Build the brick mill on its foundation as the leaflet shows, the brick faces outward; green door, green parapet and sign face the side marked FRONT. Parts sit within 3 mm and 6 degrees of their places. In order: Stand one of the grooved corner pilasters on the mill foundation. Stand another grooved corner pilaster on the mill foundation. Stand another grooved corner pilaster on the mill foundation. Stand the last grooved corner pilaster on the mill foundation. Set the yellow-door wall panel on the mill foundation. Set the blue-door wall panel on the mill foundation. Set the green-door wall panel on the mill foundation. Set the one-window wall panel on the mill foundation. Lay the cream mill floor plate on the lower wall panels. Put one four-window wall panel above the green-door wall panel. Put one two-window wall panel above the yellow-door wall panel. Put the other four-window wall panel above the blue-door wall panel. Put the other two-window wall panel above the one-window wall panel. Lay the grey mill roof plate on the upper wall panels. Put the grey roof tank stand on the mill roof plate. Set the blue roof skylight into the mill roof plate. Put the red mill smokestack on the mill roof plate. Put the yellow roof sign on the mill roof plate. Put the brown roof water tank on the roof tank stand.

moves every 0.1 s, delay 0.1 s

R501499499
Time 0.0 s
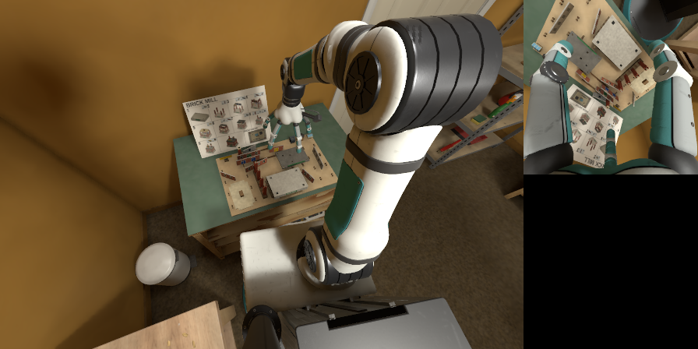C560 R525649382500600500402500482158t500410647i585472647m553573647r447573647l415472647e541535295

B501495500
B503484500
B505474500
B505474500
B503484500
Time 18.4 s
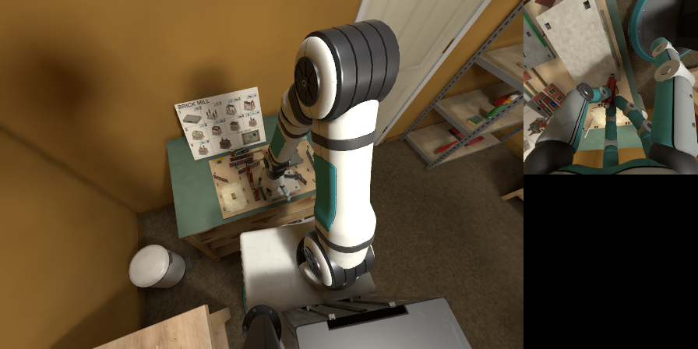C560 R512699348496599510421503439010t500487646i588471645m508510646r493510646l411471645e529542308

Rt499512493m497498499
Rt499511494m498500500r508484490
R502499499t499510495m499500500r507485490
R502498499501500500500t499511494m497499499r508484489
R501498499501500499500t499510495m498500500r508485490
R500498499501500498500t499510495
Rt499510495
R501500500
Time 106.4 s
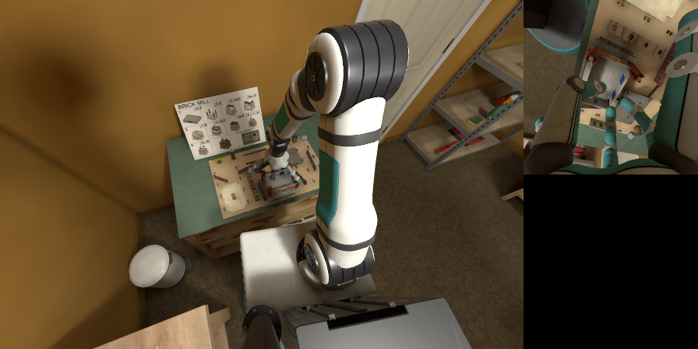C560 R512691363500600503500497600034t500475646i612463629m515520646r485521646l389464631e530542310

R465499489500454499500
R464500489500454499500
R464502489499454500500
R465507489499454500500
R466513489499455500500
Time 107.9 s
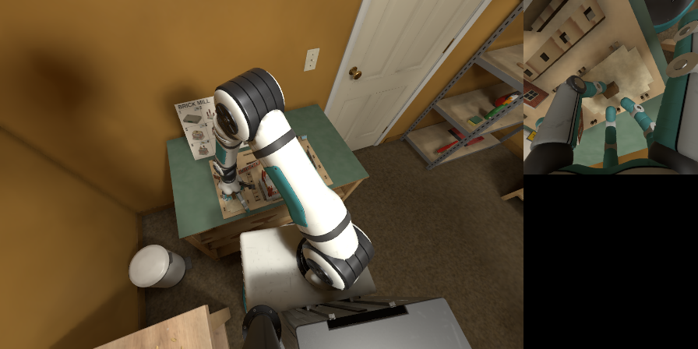C560 R468720349500600500408500462034t500475646i612463629m515520646r485521646l389464631e498564318

hold
hold
R501502500
R501505500
R501509499
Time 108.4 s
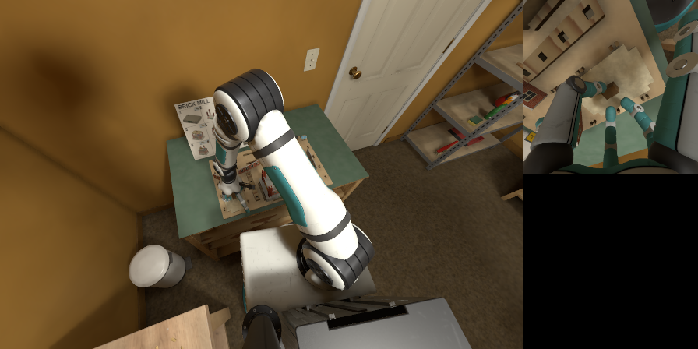C560 R468720349499600500408499462034t500475646i612463629m515520646r485521646l389464631e498565319

R501512499
R501511499
R501507499
R501503500
hold
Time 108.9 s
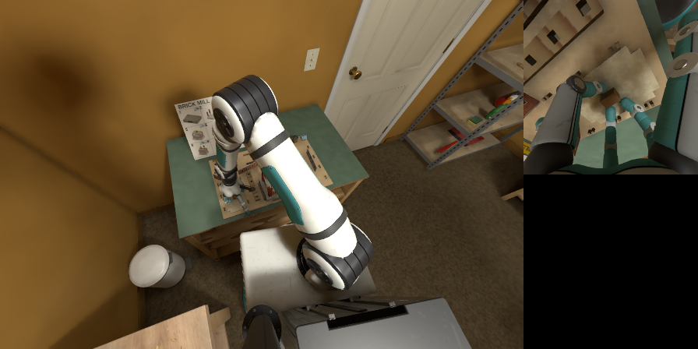C560 R468726349499600500408499462034t500475646i612463629m515520646r485521646l389464631e496569321

R501499499
hold
Rt500501500m499499500r501499500
Rt500504500m497496500r503496500
hold
Rt500504500m497496500r503496500
Rt500504500m497496500r503496500
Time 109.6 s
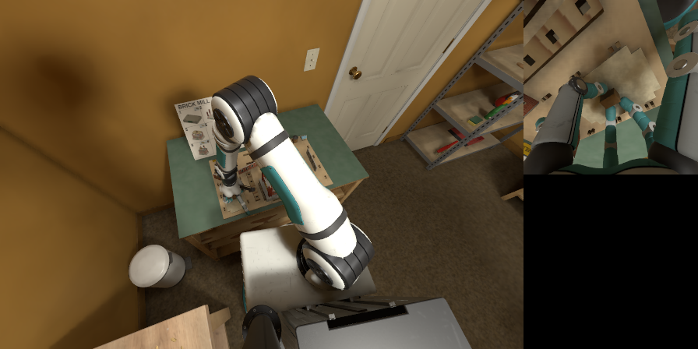C560 R468726349499600500408499462027t500479646i612463629m512517647r487517647l389464631e496569321

Rt500504500m497496500r503496500
Rt500504501m497496500r503496500
Rt500504501m497495500r503496500
Rt500502498m498497498r502497498l498499498
Rt500508494i496501503m495493495r504494495l501500500
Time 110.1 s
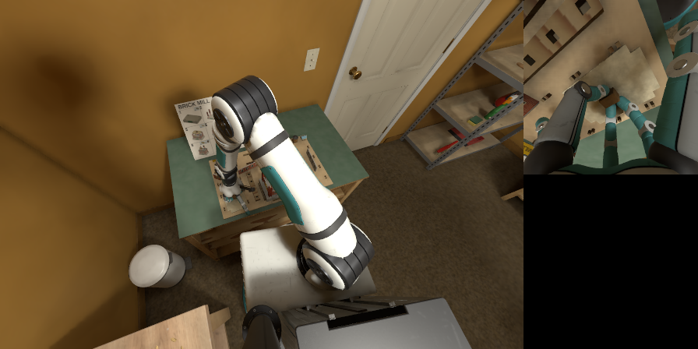C560 R468726349499600500408499462018t500483648i612463629m510513648r490514648l389464631e496569321

Rt500513491i494502505m493490492r507490492l504501503
Rt500515491i494502505m493490492r507490493l507502505
Rt500514492i494502505m494490493l505502504
Ri494502505l503501502
Ri494502504r505490494
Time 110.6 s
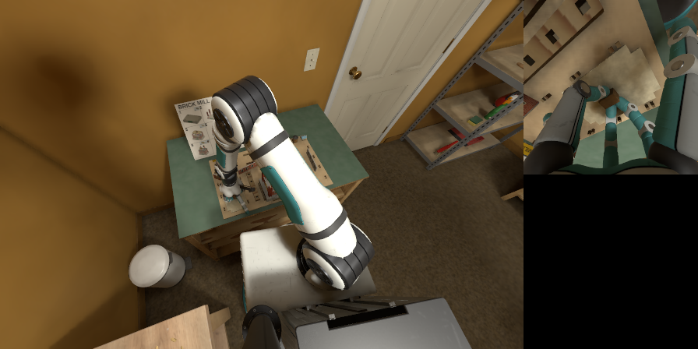C560 R468726349499600500408499462015t500484646i605466636m508512646r492512645l400467640e496569321

Ri494502504l499500500
Ri494502504
Ri494502504m495489494
R501495499i493502504l500500499
R501489499i494502503l502500501
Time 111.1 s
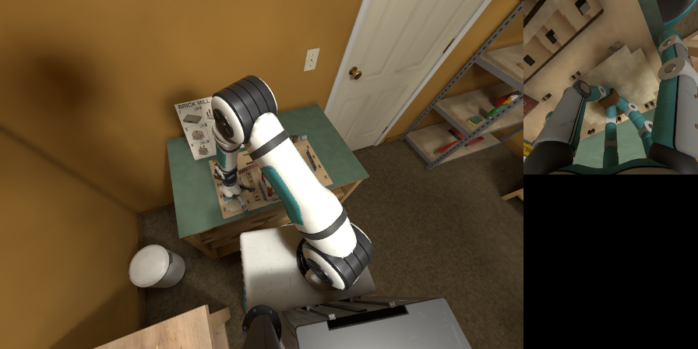C560 R468726349499600500408499462015t500484646i596469642m508512646r491512645l400468640e496568321

R501481500r505490495l504501502
R502474500i496502502l505502503
R505467500500503500500
R510463501500507500500i498501501l504501502
R517461504500513500500
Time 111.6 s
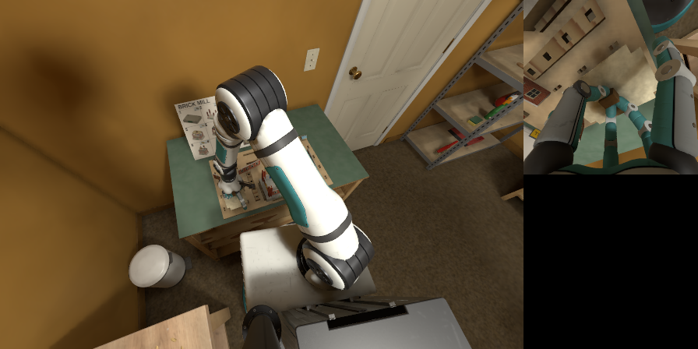C560 R469713349499600500406499465015t500483646i589471645m508512646r492512646l406470643e503558315

R524462506500519500500m495489494l503501501
R531463508499524499500
R536466508499528499500r504490494l503501501
R539471509500531500500
R541478510500532500500
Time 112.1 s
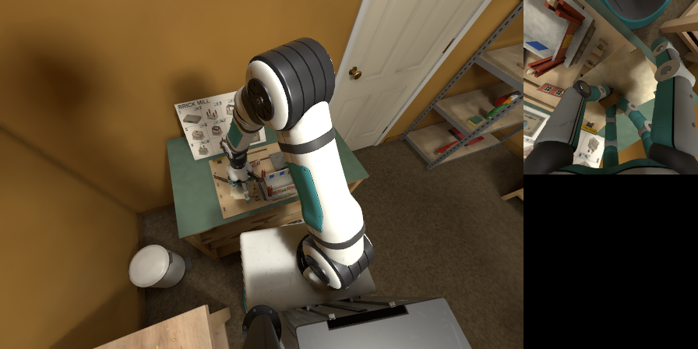C560 R484694354499600500400499505015t500483646i589471645m509512646r492512646l410471645e518545309

R543486511500534499500
R544493512500535499500
R545497512500536500500
R546498511500536500500
R545499511500535499500t500514492m496489494
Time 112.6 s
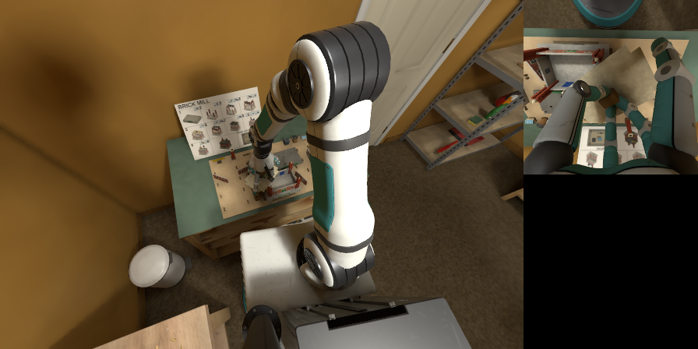C560 R506689361499600500424499565015t500483646i589471645m508512646r491512646l411471645e530542309

R541500510500533499500
R533504508500526499500
R524506506500519499500
R514506503501511500500
R507505500501505500500
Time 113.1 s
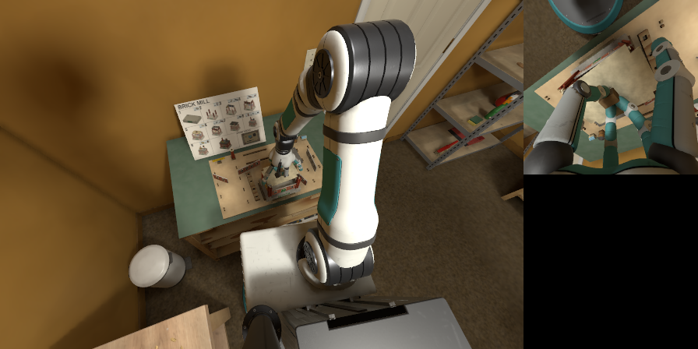C560 R523691366500600500463500593015t500483646i589471645m509512646r492512646l411471645e536543313

R503503498
hold
Rm496488494r503489495
hold
hold
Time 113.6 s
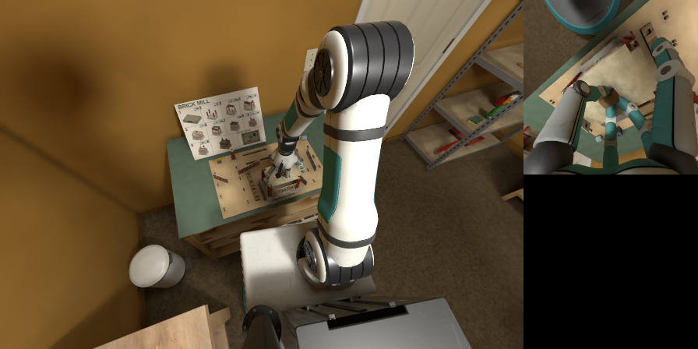C560 R524693366500600500465500594015t500483646i589471645m509512646r491512646l411471645e536543314

R500500500
hold
R500500501
R500500500499500500500
R500501499497500501500
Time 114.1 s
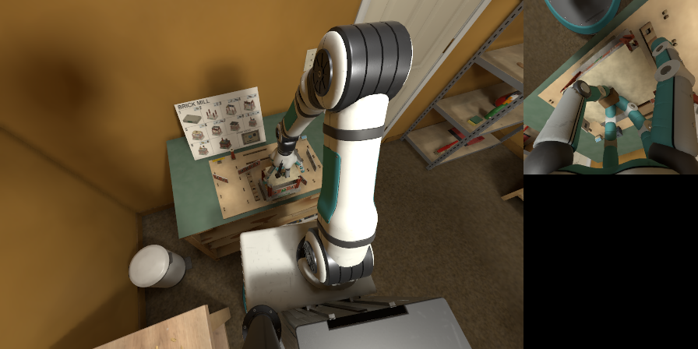C560 R524693367500600500465500594015t500483646i589471645m509512646r491512646l411471645e536544314

R501501499496500502500
R502500499495500503500
R501500500495500504500
hold
R501501499
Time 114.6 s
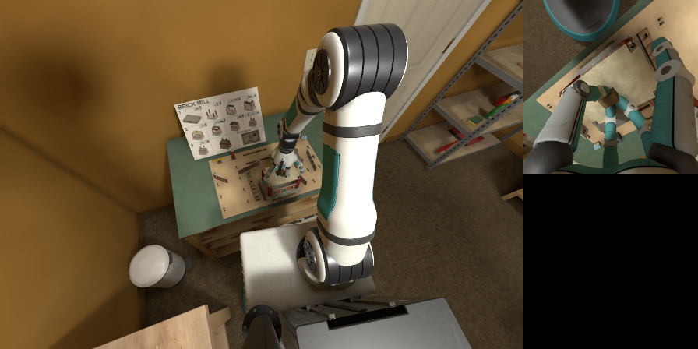C560 R524694366496600492465506593015t500483646i589471645m509512646r491512646l411471645e537546317

R501501499500499500500m497488494r503489494
R501502499
R501502501
R500502502
R500502501
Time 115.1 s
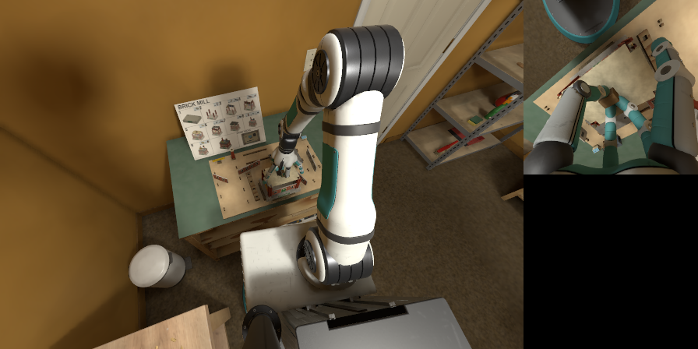C560 R524695367496600492464506593015t500483646i589471645m509512646r491512646l411471645e536547319

R501502500
R503502498
R505502497
R504502497
R502502499
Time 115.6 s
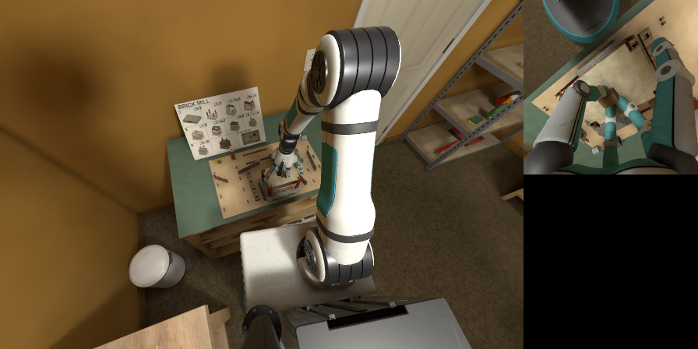C560 R524697367496600492464506593015t500483646i589471645m509512646r491512646l411471645e537547320

R501502501
R500502502
R500502501
R500501500
R500501499501500499500
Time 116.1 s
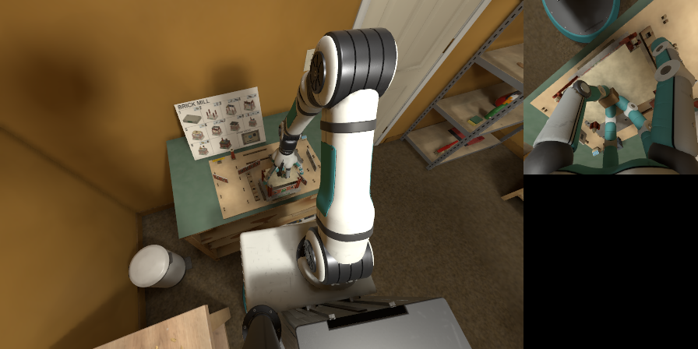C560 R524698367496600492464506593015t500483646i589471645m509512646r491512646l411471645e536548321

R500501498503500498500
R500501496505500497500
R500501496506501497500m498488493r502489494
R500500497504500498500
R500500498502500499500
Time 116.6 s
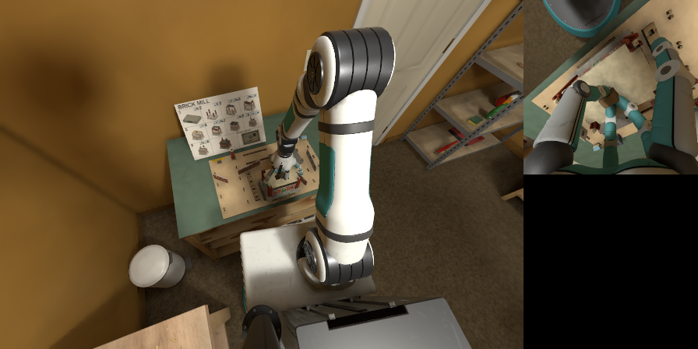C560 R524700366500600499465501594015t500483646i589471645m509511646r491512646l411471645e535547319

hold
hold
hold
R502501499
R502504499
R501508500500500499500
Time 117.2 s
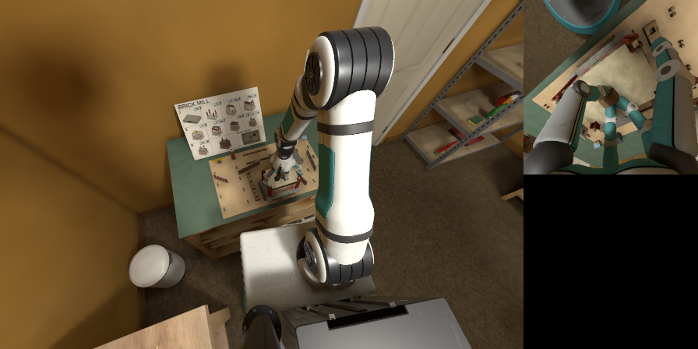C560 R524700366500600500465500594015t500483646i589471645m509511646r491512646l411471645e534548320

R500512500
R500513500500500499500t500515491m498489494r501489495
R501513499
R501509499
R501506499
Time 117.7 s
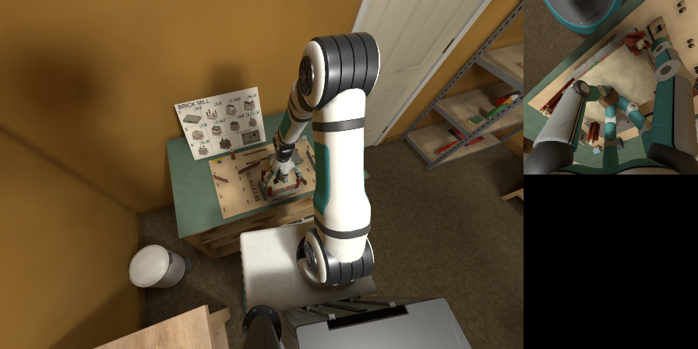C560 R524707366502600499465501594015t500483646i589471645m509512646r491512646l411471645e533552325

hold
R502501499
hold
hold
hold
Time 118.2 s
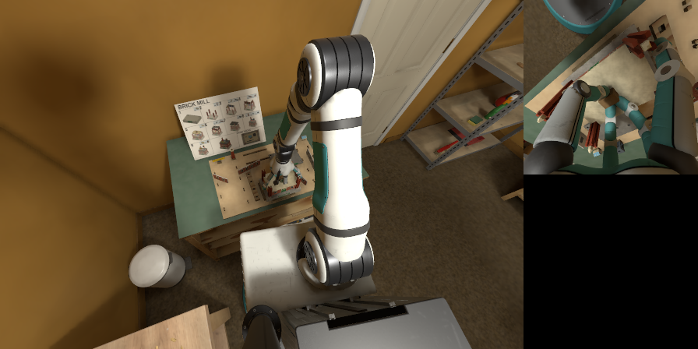C560 R524708367502600500465501594015t500483646i589471645m509512646r491512646l411471645e532553326

Rt500508496m499494498r500494498
R501499499t500499500m500499500r500499500
Rm500501500r500501500
Rm501501500r499501500
Rt500500499
Rm501501500r499501500
Rt500496500m503503500r497503500
R501498499t500496500m504504500r497503500
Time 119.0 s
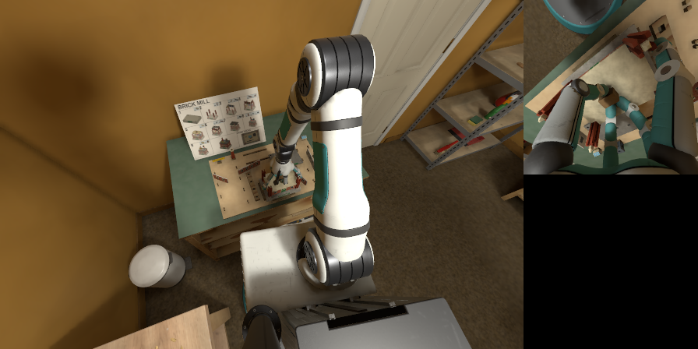C560 R524708367502600500465501594020t500480646i589471645m510514646r490514646l411471645e532553326

R501495499t500497500
R501491500i510497495r498503500l490497495
R500484500i513496492m501502500l487496492
R499477500i516495490l487496492
R493473504500499500500t500500501i512496491l488496491
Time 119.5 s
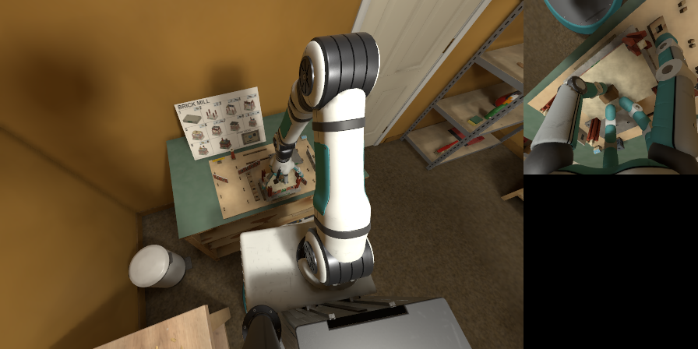C560 R523703367502600500465501594029t500477646i598468640m514518646r487518646l401468640e533549321

R486473510500498500500i510497493r499501501l491497494
R475478517500496500500i507497494l493498495
R466484522500495501500l495498496
R461493525500494501500i502499498l497499497
R459501527500493501500i503499497
